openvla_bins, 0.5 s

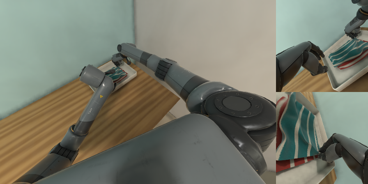R -180 -240 815, -11 26 96, -99 -5 -10, 0, tips 16 39 124, 24 50 125, 6 48 125, -13 48 121. L -256 -84 562, -15 35 92, 59 78 -20, 32, tips 17 -23 123, 26 -71 125, 6 -71 124, -15 -71 121. Base. Head -22 58. Camera 1407, 0 -53 -85

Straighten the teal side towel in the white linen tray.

125 125 130 137 122 124 0 128 128 128 128 128 128 128 128 128 128 128 128 128 128 128 128 128 128 85 128 128 128 128 128 128 128 128 128 128 128 128 128 128 128 128 128
